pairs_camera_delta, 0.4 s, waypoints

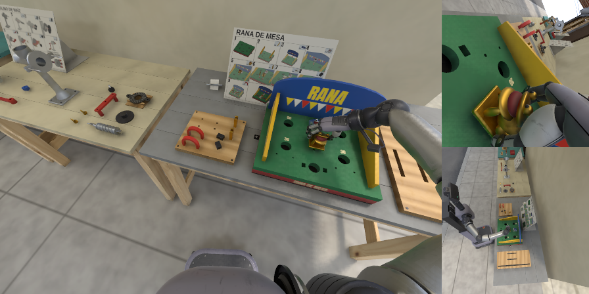R 352 -35 625, 2 40 92, -95 -27 14, 46, tips 13 12 105, 20 69 105, 5 72 106, -9 36 47. Base. Camera 526, 0 -58 -82

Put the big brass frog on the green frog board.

position x=+0 y=+6 z=+8 grip=-15 thumb thumb_x=+2 thumb_y=+28 thumb_z=-7 index index_x=+0 index_y=-12 index_z=-1 middle middle_x=-1 middle_y=-17 middle_z=-4 ring ring_x=+0 ring_y=+0 ring_z=+0 | base forward=+0 left=+0 turn_left=+0.0
